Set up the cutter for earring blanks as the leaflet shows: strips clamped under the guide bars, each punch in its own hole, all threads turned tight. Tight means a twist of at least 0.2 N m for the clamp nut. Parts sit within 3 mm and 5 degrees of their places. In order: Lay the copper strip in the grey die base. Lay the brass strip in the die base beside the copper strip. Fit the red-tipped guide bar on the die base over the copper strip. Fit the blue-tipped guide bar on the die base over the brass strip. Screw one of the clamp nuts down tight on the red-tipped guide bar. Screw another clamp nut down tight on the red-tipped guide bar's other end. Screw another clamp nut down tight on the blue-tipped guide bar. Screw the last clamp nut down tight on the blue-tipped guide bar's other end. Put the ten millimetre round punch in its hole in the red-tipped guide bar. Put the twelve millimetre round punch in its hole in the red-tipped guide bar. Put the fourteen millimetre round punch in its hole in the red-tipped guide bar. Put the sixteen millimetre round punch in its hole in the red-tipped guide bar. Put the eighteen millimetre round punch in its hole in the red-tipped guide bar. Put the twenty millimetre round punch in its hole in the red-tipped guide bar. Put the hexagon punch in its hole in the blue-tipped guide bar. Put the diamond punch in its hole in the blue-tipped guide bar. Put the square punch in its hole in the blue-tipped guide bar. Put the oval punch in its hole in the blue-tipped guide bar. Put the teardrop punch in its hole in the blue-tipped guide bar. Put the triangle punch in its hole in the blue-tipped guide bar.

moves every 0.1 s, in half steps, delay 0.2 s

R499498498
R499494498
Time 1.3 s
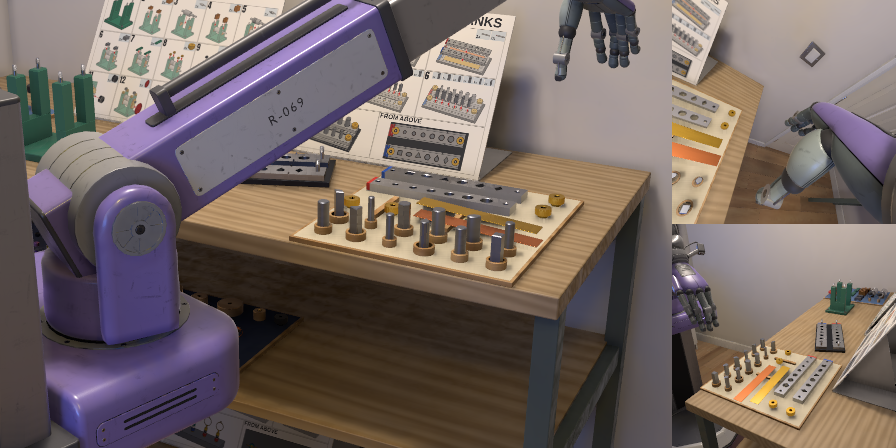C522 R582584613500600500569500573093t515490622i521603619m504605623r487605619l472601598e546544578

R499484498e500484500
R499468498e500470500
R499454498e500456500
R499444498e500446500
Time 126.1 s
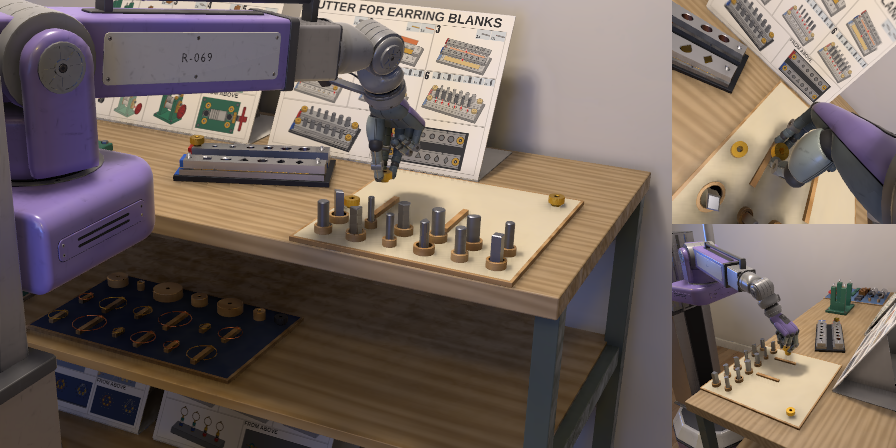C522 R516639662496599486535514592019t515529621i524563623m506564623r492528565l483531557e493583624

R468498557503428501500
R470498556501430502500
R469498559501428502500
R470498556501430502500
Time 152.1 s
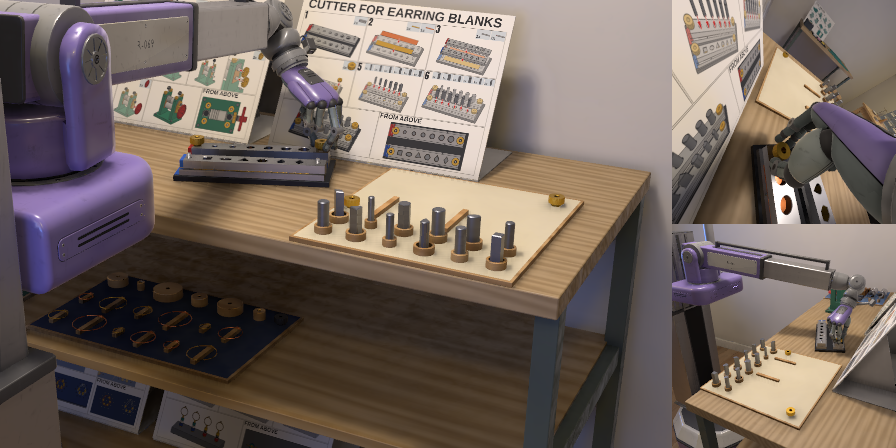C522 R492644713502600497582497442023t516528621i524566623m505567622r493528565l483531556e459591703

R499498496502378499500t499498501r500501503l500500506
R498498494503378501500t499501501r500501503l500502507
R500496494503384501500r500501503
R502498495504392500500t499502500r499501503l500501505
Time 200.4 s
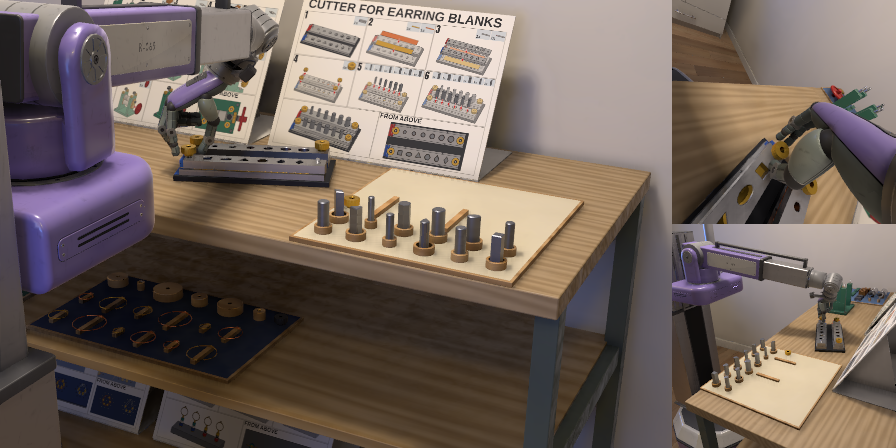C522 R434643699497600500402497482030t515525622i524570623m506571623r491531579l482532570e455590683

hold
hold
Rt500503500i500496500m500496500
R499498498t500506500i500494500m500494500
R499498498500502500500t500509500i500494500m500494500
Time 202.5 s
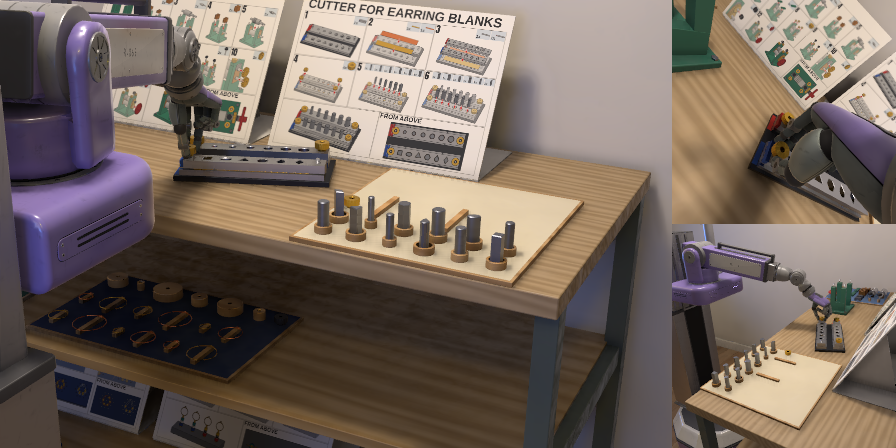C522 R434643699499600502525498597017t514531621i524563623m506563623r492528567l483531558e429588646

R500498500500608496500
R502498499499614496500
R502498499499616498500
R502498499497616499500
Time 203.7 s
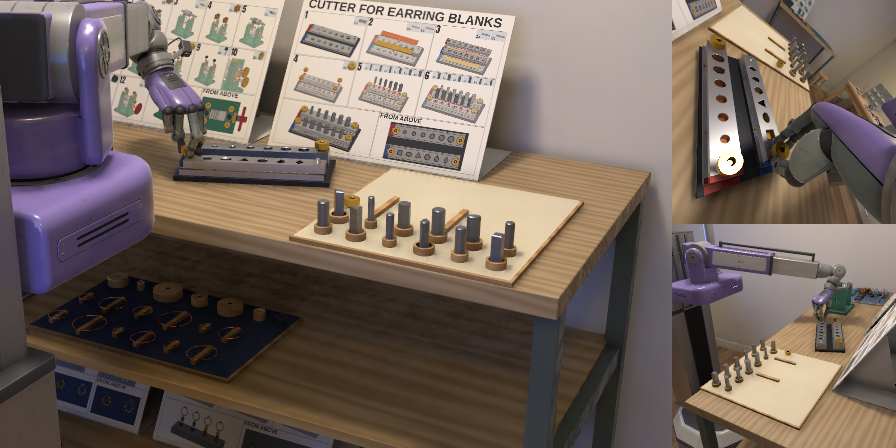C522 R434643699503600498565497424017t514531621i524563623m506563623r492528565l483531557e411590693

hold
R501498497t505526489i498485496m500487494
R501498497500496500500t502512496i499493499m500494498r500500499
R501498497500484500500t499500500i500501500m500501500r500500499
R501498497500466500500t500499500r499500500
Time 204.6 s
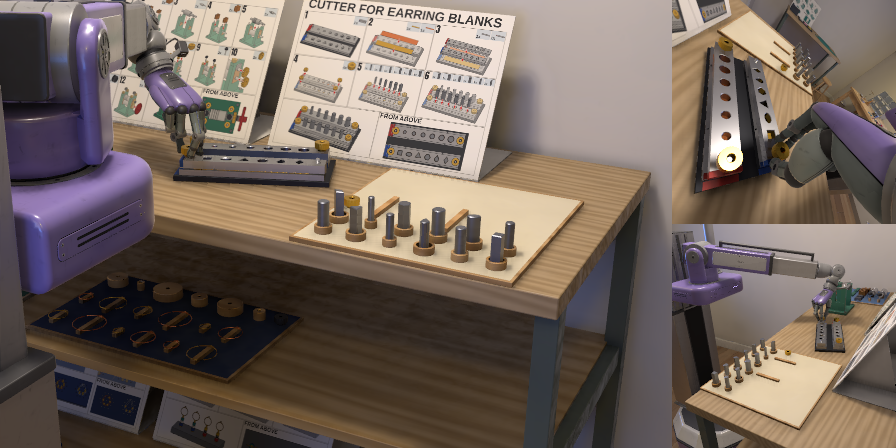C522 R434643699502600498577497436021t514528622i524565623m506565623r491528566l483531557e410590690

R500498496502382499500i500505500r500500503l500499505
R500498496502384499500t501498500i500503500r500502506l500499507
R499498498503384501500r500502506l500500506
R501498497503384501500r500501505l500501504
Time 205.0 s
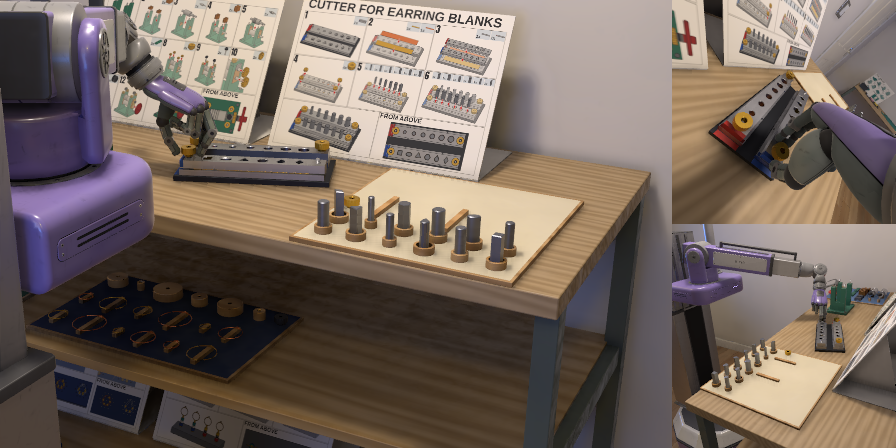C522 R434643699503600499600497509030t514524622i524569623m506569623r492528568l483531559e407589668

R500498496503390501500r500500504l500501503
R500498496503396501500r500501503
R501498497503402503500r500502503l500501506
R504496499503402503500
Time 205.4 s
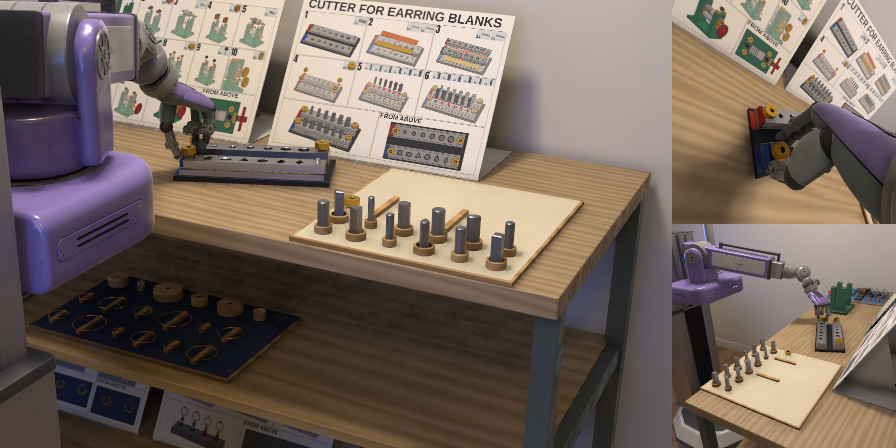C522 R434643699502600501563498578031t515524622i524570623m506570623r492530574l482531565e417589650

R506496500503400503500
R504496500503396503500
R503496501503390503500l500501501
R503496501501388504500
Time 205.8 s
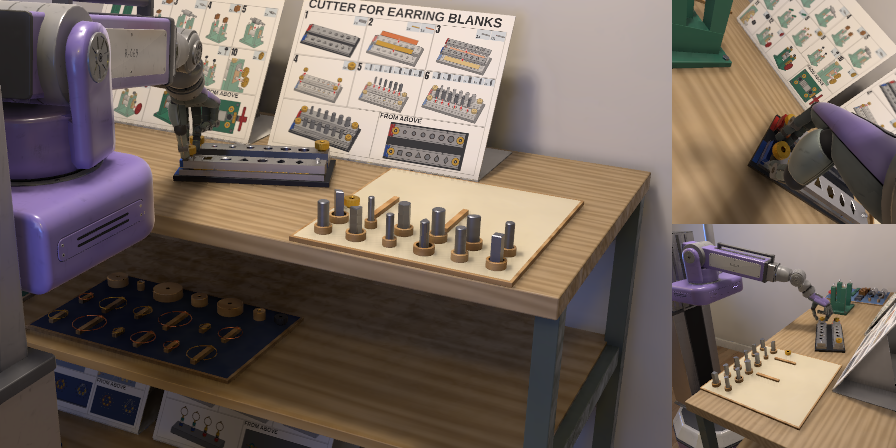C522 R434643699501600502500498600031t515524622i524570623m506570623r492532578l482532570e432589646

R503496501501386504500
R502498499500384504500
R502498499499382503500
R502498499499384503500
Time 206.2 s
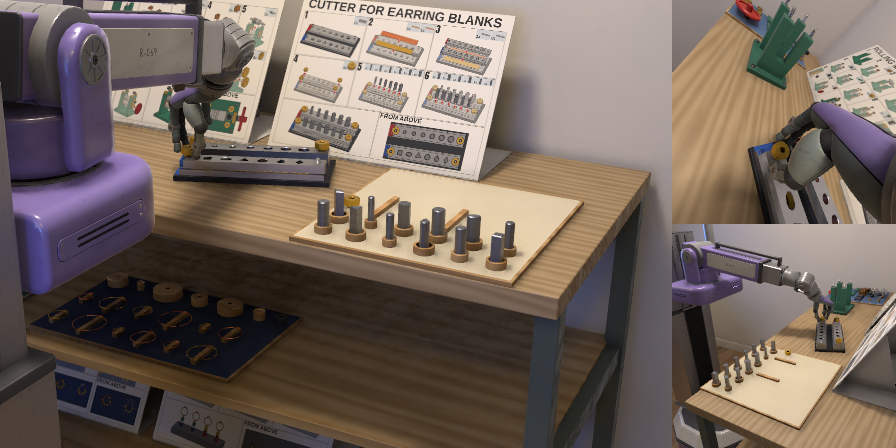C522 R434643699499600503430497572031t515524622i524570623m506570623r492532578l482532570e449589657

R502496499499392503500
R502496499496420501500
R500496500496448501500
R500498500498476501500
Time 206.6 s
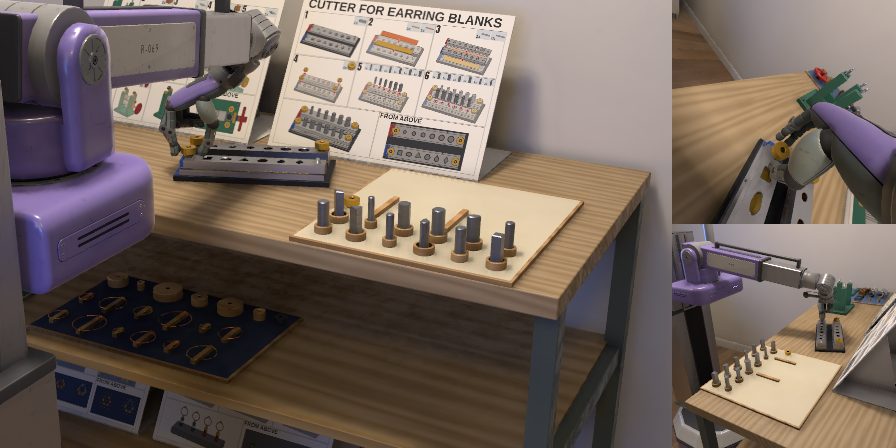C522 R434643699497600501400497501031t515524622i524570623m506570623r492532578l482532570e456590678

R502498499498492501500
R501498497
hold
hold
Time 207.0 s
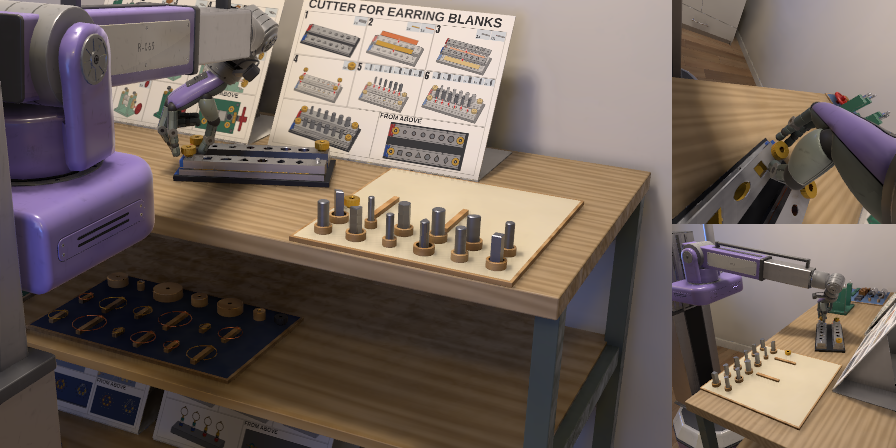C522 R434643699497600499403497478031t515524622i524570623m506570623r492532578l482532570e455590686

hold
Rt500502501i500494500m501497500
R501498497500502500500t500506500i500492499m501494499
Rt500509500i500492499m500494500
R501498497500504500500t500505500i500497500m500495500
R501498497500516500500t500499500i499500500m500498500
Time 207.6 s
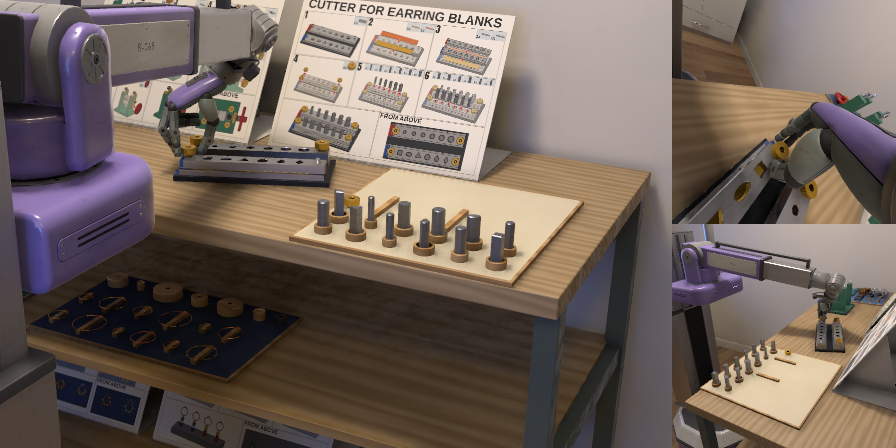C522 R434643699497600499402496478025t515526622i524565623m507568623r492532578l482532570e455590686

R501498497500532500500t501511496i498494499m500495498r500499498l501500499
R501498497502564499500t503522491i498489497m499490495r500499496l501499496
R501498497502594499500i498489497
R499498496503610501500t503522492i498488497m499490496r500499496l502499496
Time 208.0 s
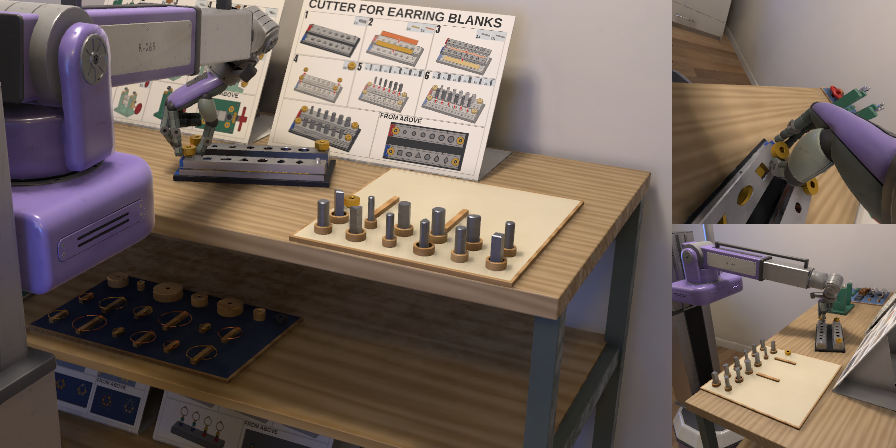C522 R434643699497600499401497489020t514529622i524564623m507564623r492532578l482532570e455590683

R499496496503616501500t503524490i498486496m500489495r500499496l502500496
R499496498502618499500t504527488i498485496m500488495r500499496l502500496
R499498498502616499500t504528487r500499496l501499496
R499498498502612499500r500499496l500499496
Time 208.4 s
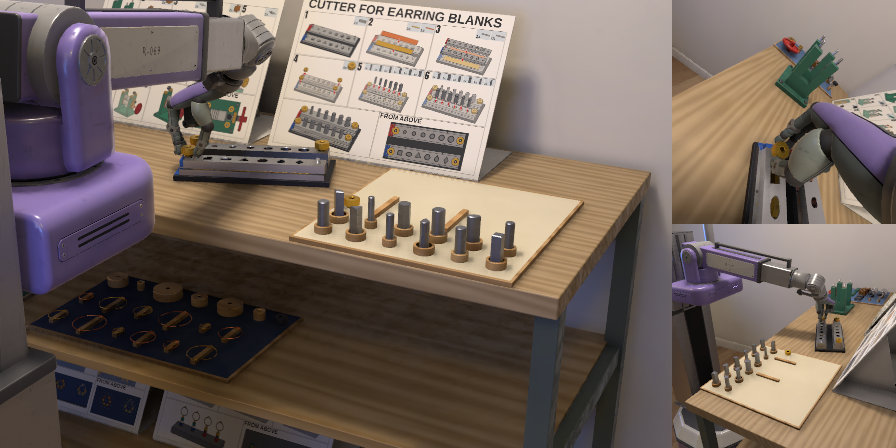C522 R434643699497600501417497556018t514530622i524563623m506563622r492530573l483531565e452590663

R499498496502608499500r500499496
R499498498501602497500i497485495m499487494r500499496l500500498
R497498499501598497500t505527488i497484495r500499496l500501498
R497498499501598497500
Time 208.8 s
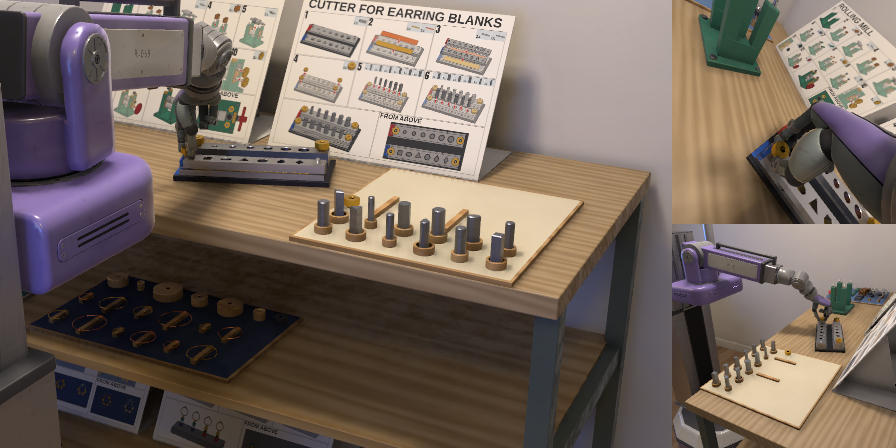C522 R434643699498600502482498598017t514531621i525563623m506564622r492529569l483530560e438589647

R500498500501598497500r500500497
R500498500501600497500
R500496500501608497500
R500496500499612498500r499500497l501500500
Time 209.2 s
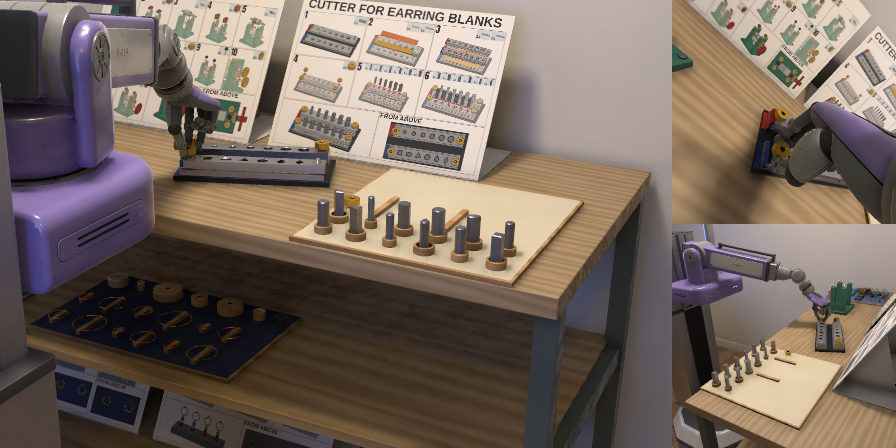C522 R434643699500600502548498588017t514531621i525563623m506564622r492528566l483531557e422589647

R501498502499616496500
R503498501497618497500
R503496501497616499500
R502496499497614499500
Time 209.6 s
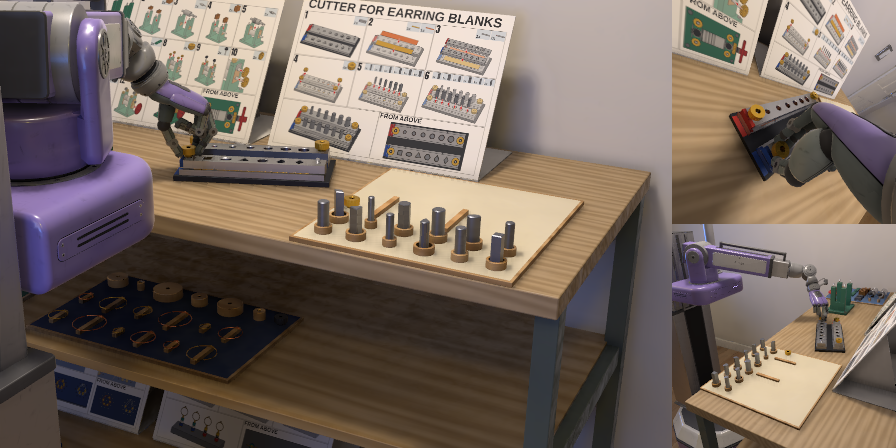C522 R434643699502600502595497530017t514531621i525563623m506564622r492528564l483531557e408589661

R502496499497616499500
R502496499496608501500
R502496499496582501500
R502496499496554501500
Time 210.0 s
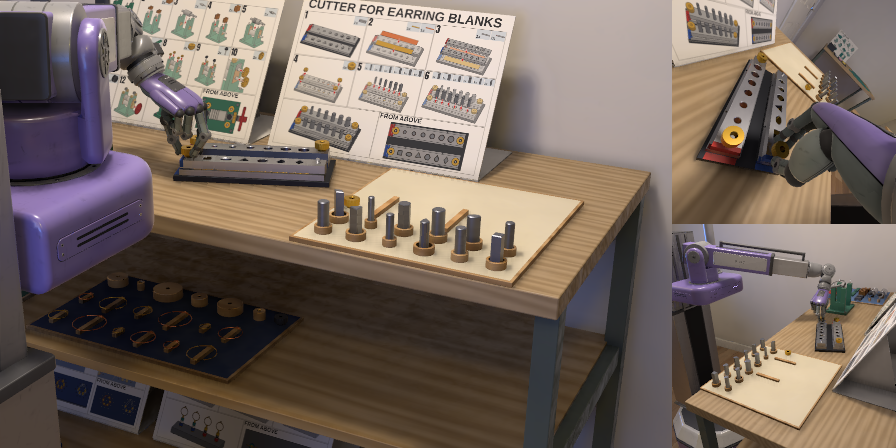C522 R434643699503600500588497452017t514531621i525563623m506564622r492528564l483531556e407590684

R502496499498528501500
Rt506523490i497486496m500489495
R501496497t506526489i496485496m500487495
Rt505519493i497489497m500491497
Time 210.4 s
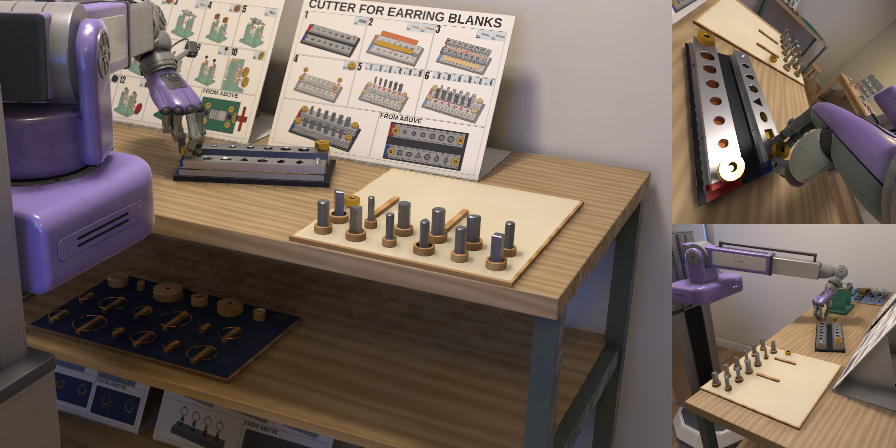C522 R434643699502600498560497420017t514531621i525563623m506564622r492528564l483531556e413590695

Ri498488497l500500501
Rt502510497i499494499m500496498r500500499l500500501
R501498497500498500500t499500500i501500500m500500499r500500501l501500500
R501498497500488500500m500501500r500500501l501500500
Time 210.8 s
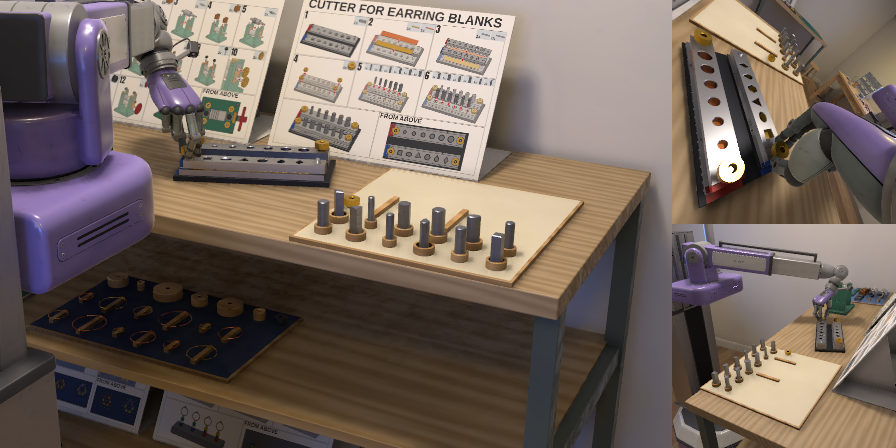C522 R434643699502600498559497420018t515530622i524564623m507564623r492528564l483531556e413590696

R501498497500476500500t500500499i500501500r500500499
R501498497500448500500t500500499m500501500r500500499
R501498497500416500500t500499500i500502500m500502500
R499498498500394500500t500495500i500505500m500506500r500500501l500500502
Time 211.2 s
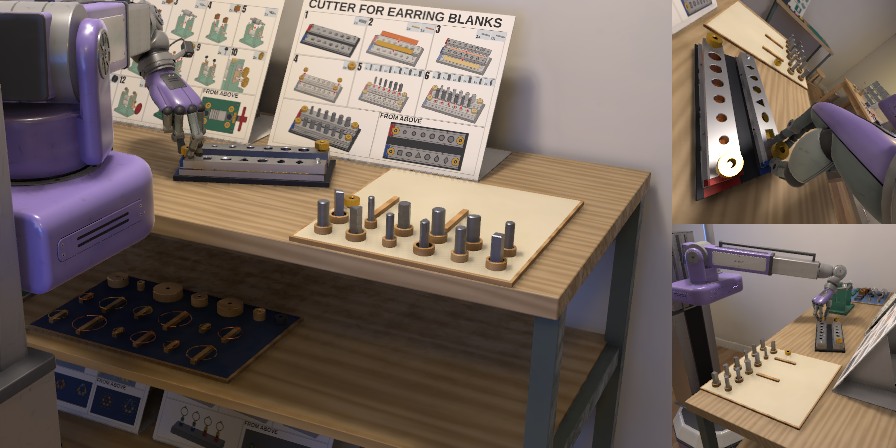C522 R434643699502600498569497427022t515528622i525565623m507565623r492528565l483531556e412590694

R499498496502386499500t500495500i500504500r500500503l500499505
R500498496502384499500t500497500m500503500r499502509l499501507
R500498496502384499500t501500500m500499500r499501506l500501510
R500496496502384499500t500501500m500499500r500501504
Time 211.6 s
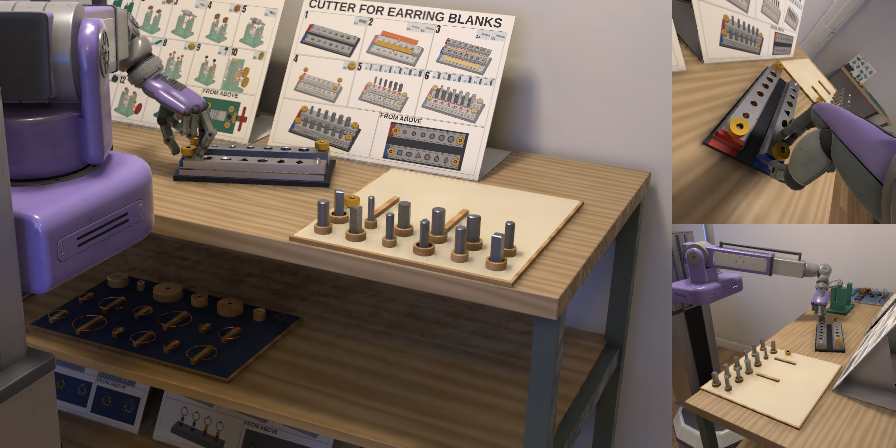C522 R434643699503600499600497491031t515524622i524569624m507571623r492528567l483530559e406590677

R500496496503384501500r500501503l500501504
R500498496504386500500r500501503l500501502
R500498496504394500500r500501503l500501502
R503498497503400501500l500501502
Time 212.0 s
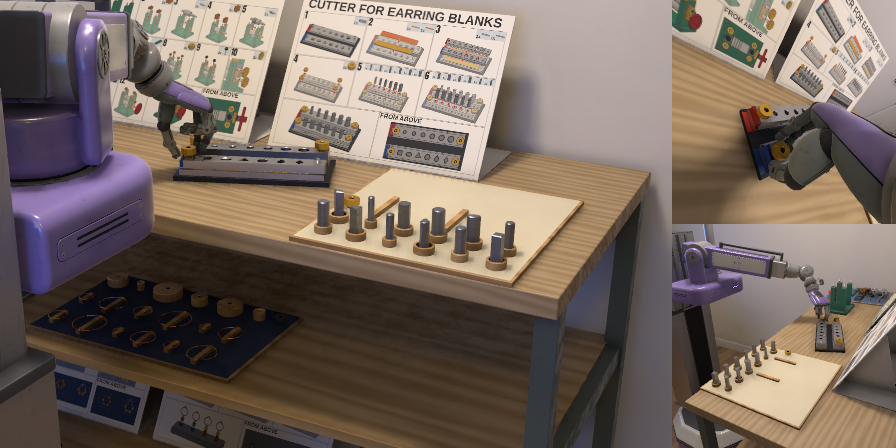C522 R434643699502600500575498566030t515524622i524569623m507570623r492530575l482531567e412589655

R504498499503404501500r500501502l500501502
R506498498503404503500
R504496499503398503500l500500502
R504496500503394503500
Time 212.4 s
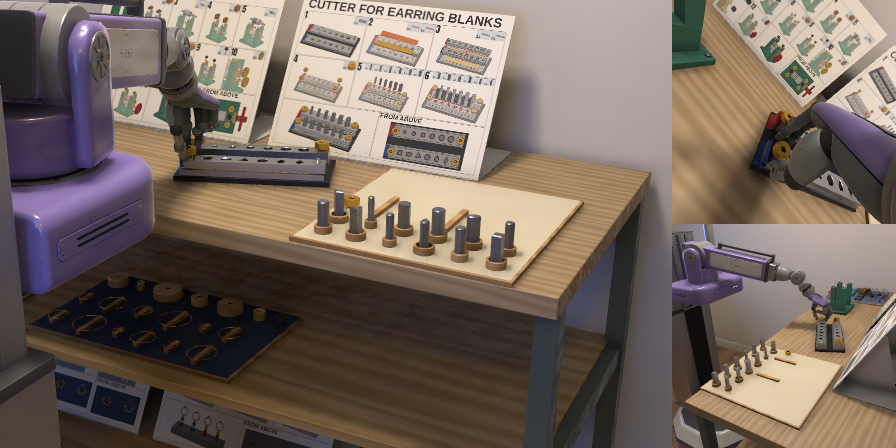C522 R434644699501600502515498599030t515524622i524569623m507570623r492531578l482533569e426589646

R503496501501388504500
R503496501501384504500
R500496500501382504500
R502498499499384503500
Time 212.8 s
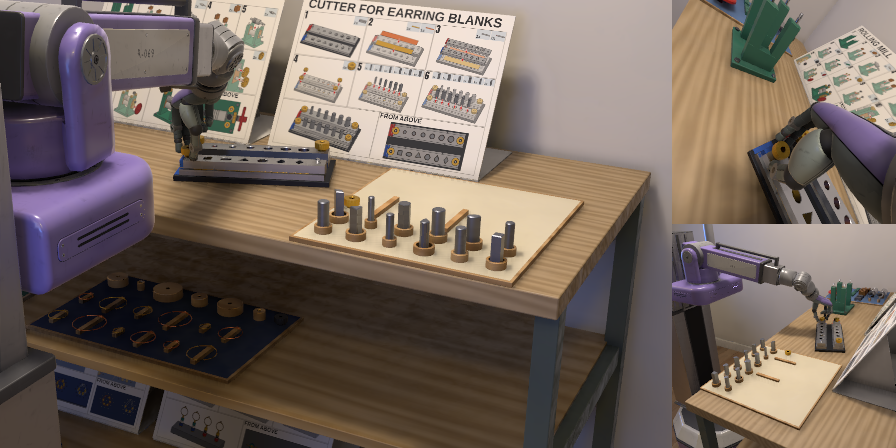C522 R434643699499600503444497583030t515524622i524569623m507570623r492531578l482532570e443589651

R502498499499384503500
R503496501499386503500
R503496501496408501500
R500498500496436501500
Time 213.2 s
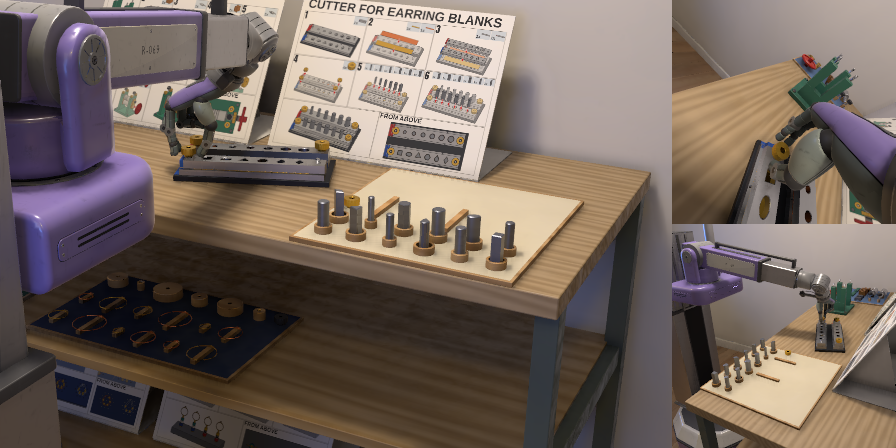C522 R434643699497600502402497517030t515524622i524569623m507570623r492531578l482532570e455590671

R499498498498466501500
hold
hold
hold
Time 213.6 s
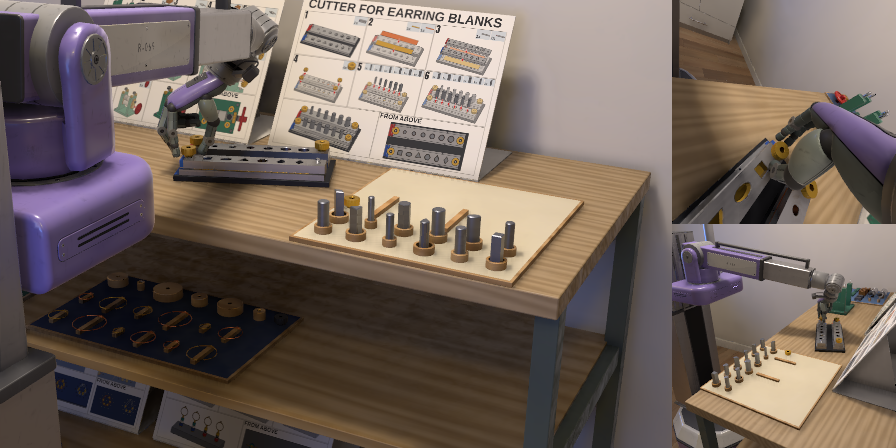C522 R434643699497600500402497478030t515524622i524569623m507570623r492531578l482532570e455590685

Rt500502500i499495499m500498500
Rt500506500i499493499m500494500
R501498497500502500500t500509500m500491500
R501498497500506500500t500504500i500497500m500496500
R501498497500516500500t501500500i500502500m499500500
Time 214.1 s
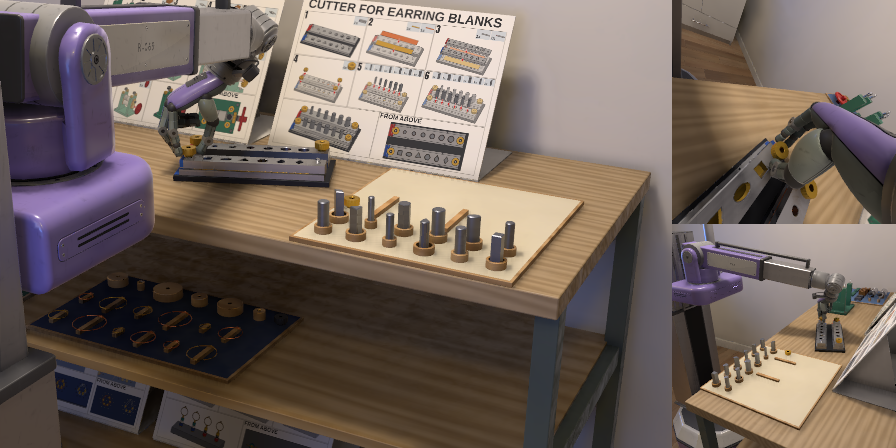C522 R434643699497600499403497478023t515528622i524565623m507566623r492531578l482532570e455590686

R501498497500532500500t502511496i499496499m499495498r500499498l501500499
R501498497500564500500t503522491i498490497m499489495r500499496l501499496
R500498496500594500500t504529487i498485496m500486494l502499496
R499498496500610500500i498485496r500499496l502499496
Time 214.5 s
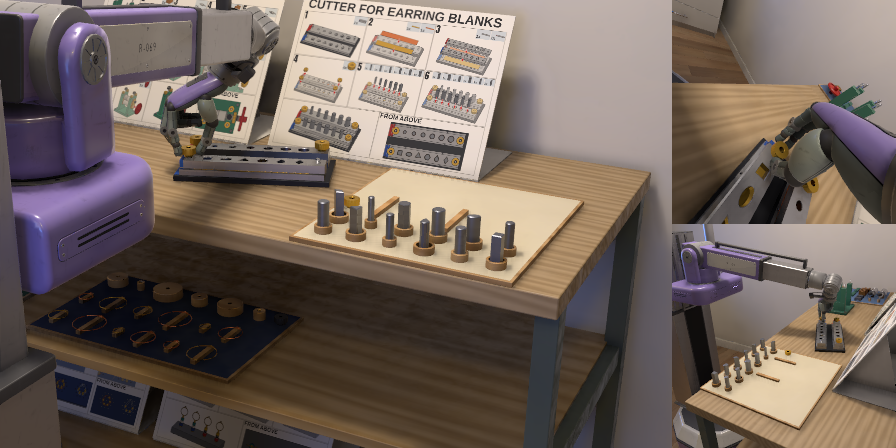C522 R434643699497600500400497495019t515530622i523565623m506564623r492531578l482532570e455590683

R499498496502616499500i498485496r500499496l501499496
R499498496502616499500r500499496l501499496
R499498496502616499500r500499496l501499496
R499498496502614499500r500499496l501500496
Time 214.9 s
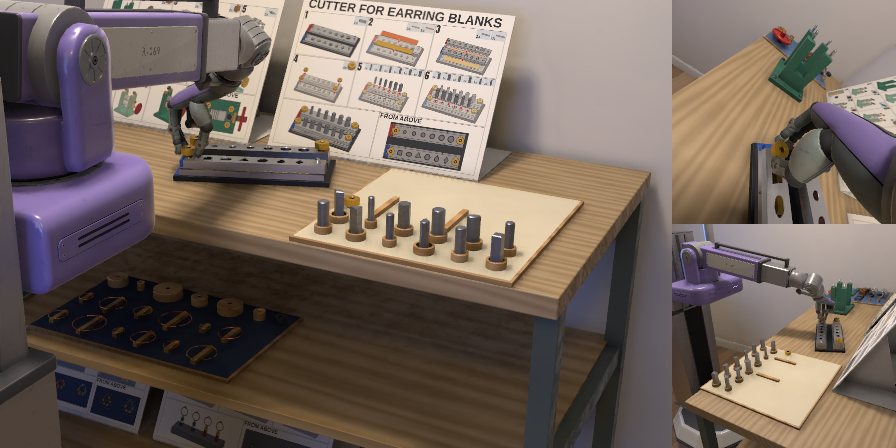C522 R434643699498600501424498565017t514531621i524564623m506563622r492530573l483531564e452590663

R499498496501612497500
R497498497501604497500t506527488m499487494r500499496l500500498
R497498497501600497500
R497498499501600497500r500500496l500500498
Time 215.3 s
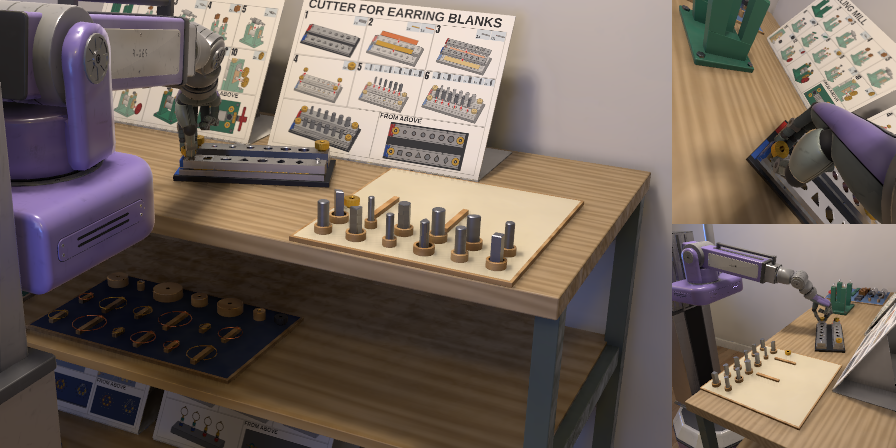C522 R434643699499600501491499600017t513531621i524564623m507563622r492529569l484530559e437589648

R497498499501602497500
R498498501501606497500
R498498501500612496500r500500497l500501500
R500498500499614496500
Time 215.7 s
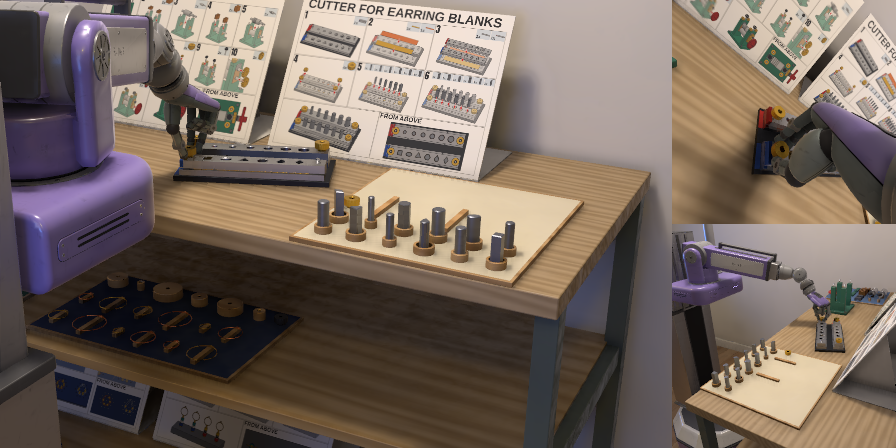C522 R434644699500600501557499582017t513531621i524564623m506563622r492528566l483530557e421589648

R501498502499614496500
R501498502499618498500
R501498502499616498500
R501498502497616499500
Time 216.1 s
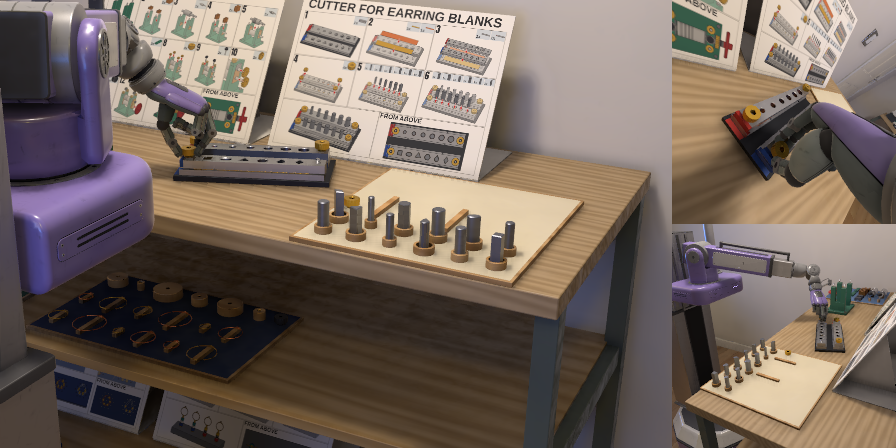C522 R434644699502600500599498516017t514531621i524564623m506563622r492528564l483531556e408589663

R501498502497614499500
R502498499497604499500
R502498499498578501500
R502498499496548501500
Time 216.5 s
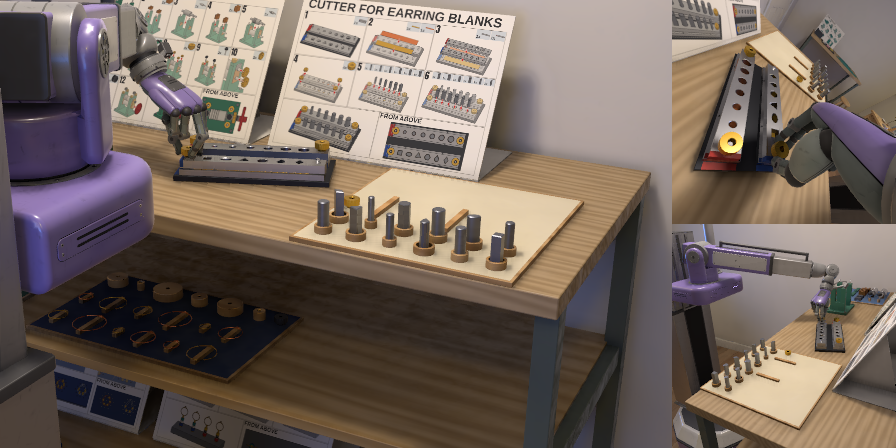C522 R434644699503600499581497441017t513531621i524564623m506563622r492528564l483531556e408590686

R502496499498522501500t507527488i497484495
hold
hold
Rt506523490i498487496m500489495
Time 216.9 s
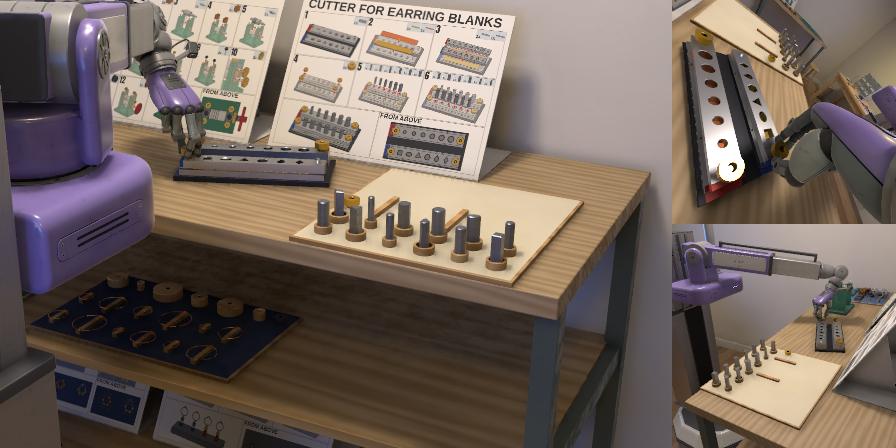C522 R434644699502600497560496420017t514531621i523564623m506563622r492528564l483531556e413591696

R502498499500496500500t502510497i499494499m500495498r500500499
R502498499500484500500t499500500i501500500m500501500r499500500
R501498497500466500500t500499500i500501500r499500500
R501498497501434502500r500500499
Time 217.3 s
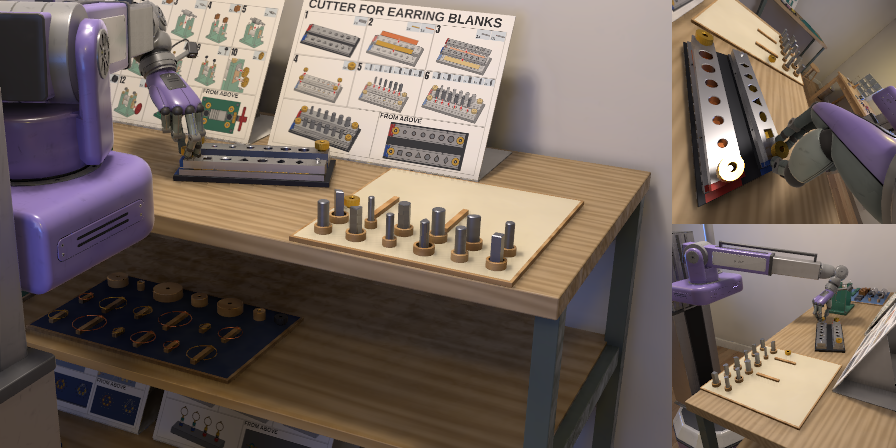C522 R434644699502600497561496421019t514530621i523565623m506564622r492528564l483531556e413591696

R501498497501406502500t500500499i499501500m500501500r501500500
R499498496500390500500t499498500i500502500m500502500
R499498496502384499500t500495500i500505500m500505500r500500503l500500502
R500498496502382499500m500505500l500500504
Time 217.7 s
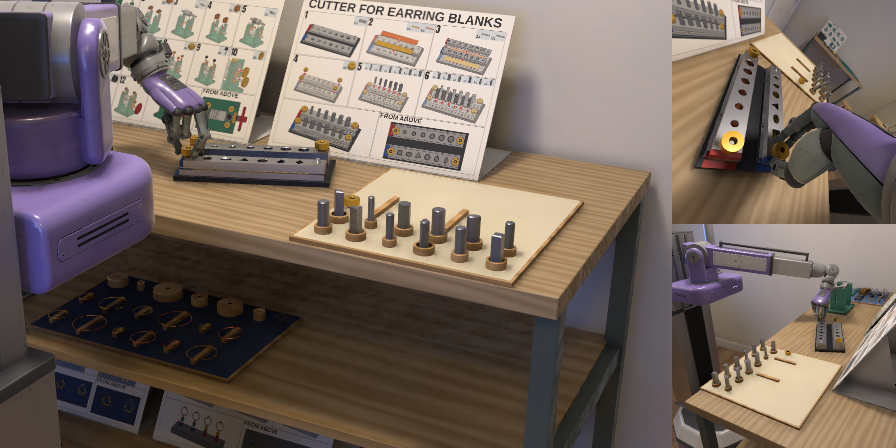C522 R434644699502600498592497460023t515528621i523566623m506566623r493528565l483531557e408590686

R500498496502382499500t501498500i500502500m500503500r499502506l499500509
R501498497503384501500r499502506l500500505
R501498497503386501500r499501505l500501508
R500498496504392500500r500501503
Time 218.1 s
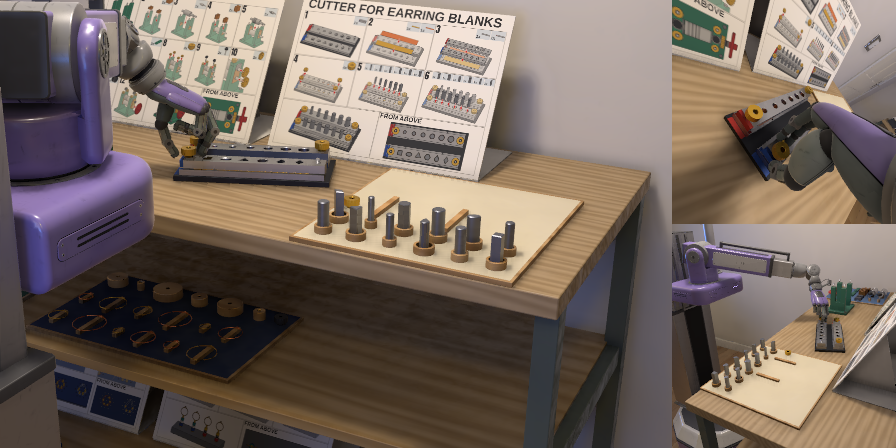C522 R434644699503600499592498539031t515524621i523570623m506571623r492529570l482531563e408590663

R500498496503394503500r500501503l500501506
R503496497503400503500r500501503
R504496499503404503500
R504496499503402503500
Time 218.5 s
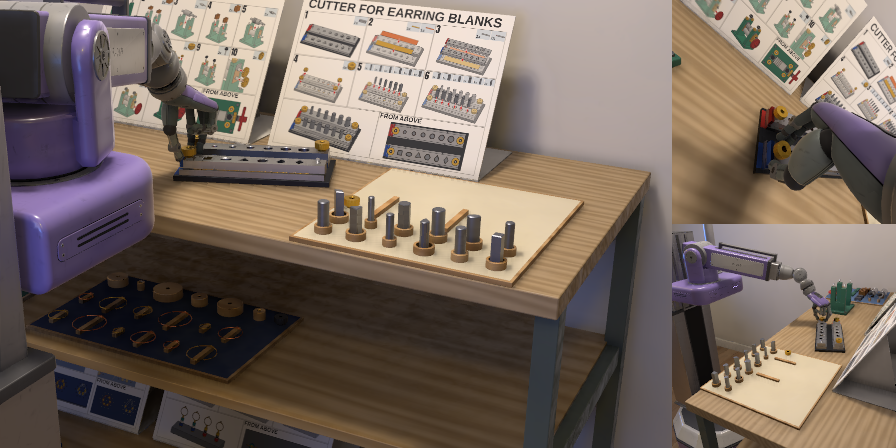C522 R434644699501600501540499592030t515525621i523570623m506571623r492531576l482532569e421589648

R504496499503396503500
R503496501503390503500
R503496501501388504500
R503498501501384504500
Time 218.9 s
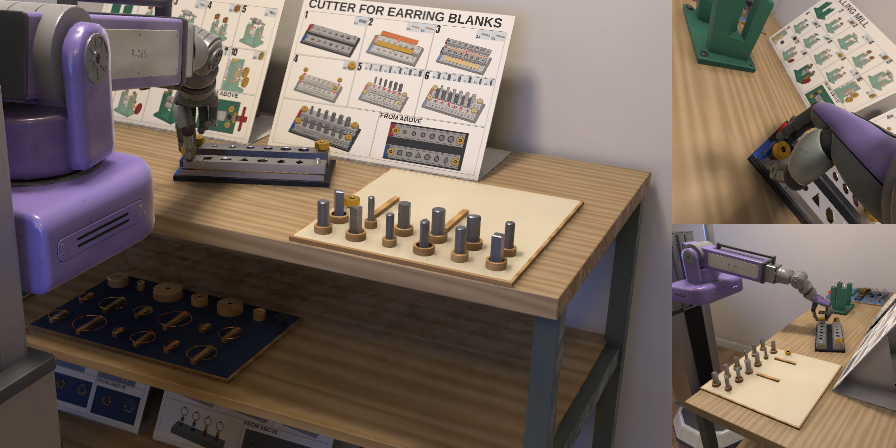C522 R434644699500600502472498596030t515525621i523570623m506571623r492531578l482532570e437589647

R502498499500384504500
R502498499500384504500
R502496499499384503500
R502496499497394503500
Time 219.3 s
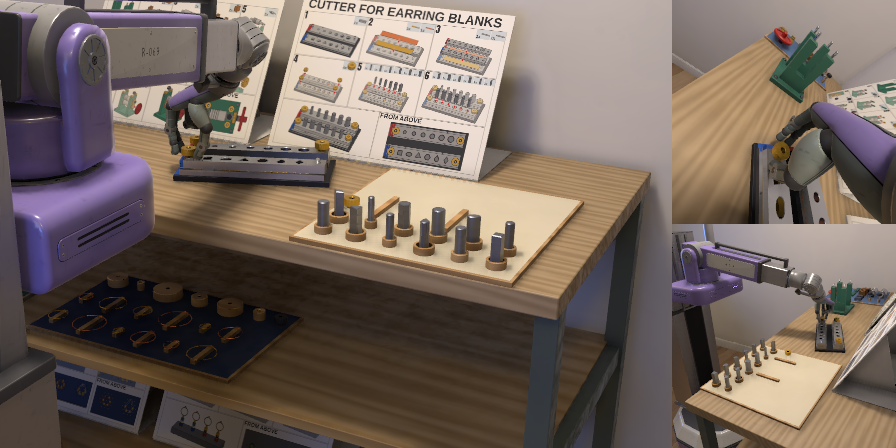C522 R434644699498600502412497547030t515525621i523570623m506571623r492531578l482532570e452590662

R500496500497420503500
R500498500496448501500
R499498498498476501500
hold
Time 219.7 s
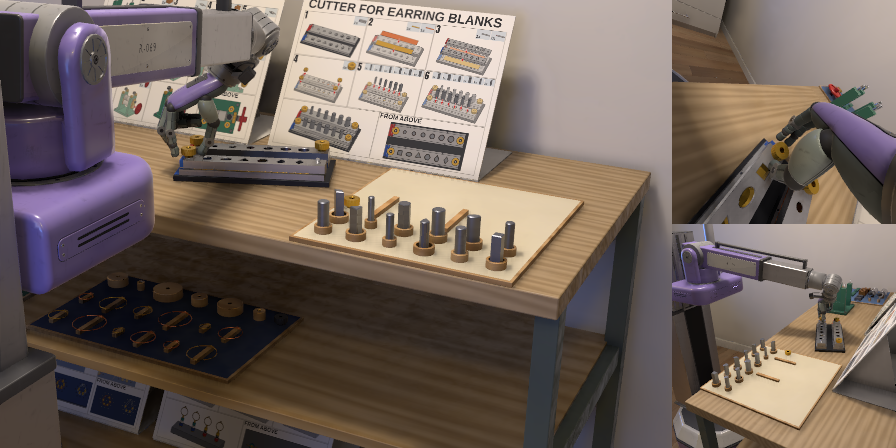C522 R434644699496600500401496484030t515525621i523570623m506571623r492531578l482532570e455590682

R501498497
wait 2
Rt500503500i500496500m500496500
Rt500507500i500493500m500493500
R501496497500502500500t500510500m500490500
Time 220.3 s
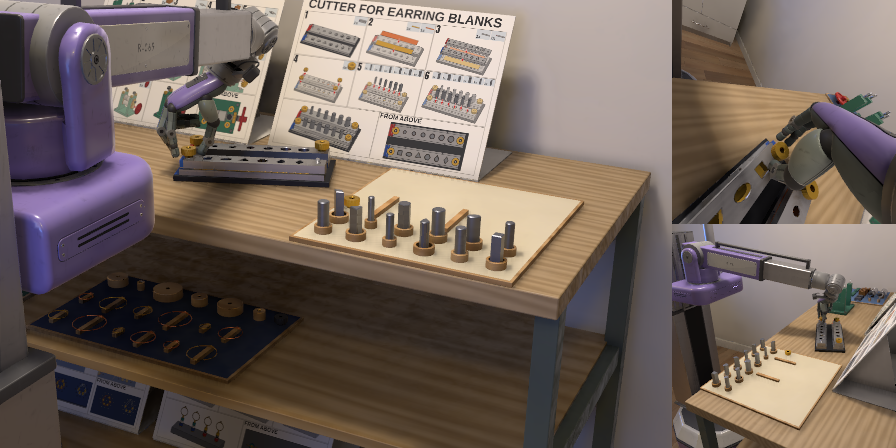C522 R434644699496600499403496478030t515525621i523570623m506570623r492531578l482532570e455591686

Rt500499500i500495499m500496500
R501498497500512500500t500501500i500499500m500499500
R501498497500526500500t501513495i499493498m500494497r500499498l501500499
R501498497500556500500t503525491i498488497m500489495r500499496l501499497
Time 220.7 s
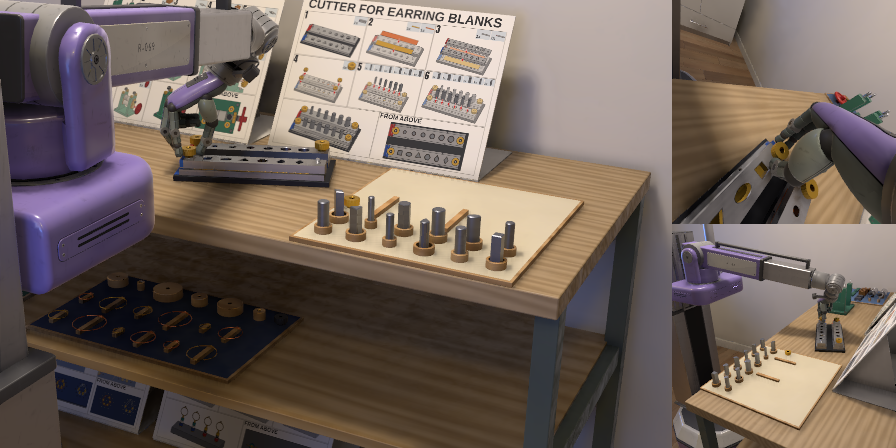C522 R434643699496600499402496479021t515527622i524564623m506564623r492531578l482532570e455590686

R501498497502586499500t504530487i498485496m499486493l502499496
R501498497502608499500t504528488r500499496l502499496
R499498496502614499500t504528488i498484496m499486494r500499496l502500496
R499498498502616499500r500499496l501499496
